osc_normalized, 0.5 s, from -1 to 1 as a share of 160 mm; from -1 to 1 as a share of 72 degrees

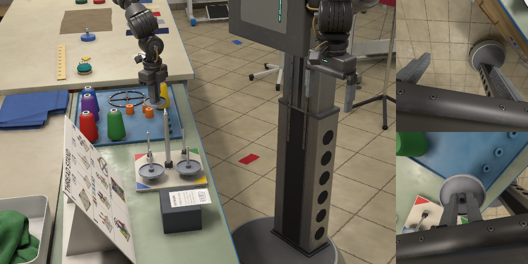R 387 -291 156, 0 0 -100, -96 -29 0, 17. L 367 478 412, 0 0 -100, 0 -100 0, 110. Base. Camera 1360 1268 984, -53 -71 -47, -79 61 -3

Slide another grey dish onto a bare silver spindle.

[0.101, 0.729, 0.031, -0.003, -0.001, -0.007, 1.00, 0.000, 0.000, 0.000, 0.000, 0.000, 0.000, -1.00, 0.000, 0.000, 0.000]
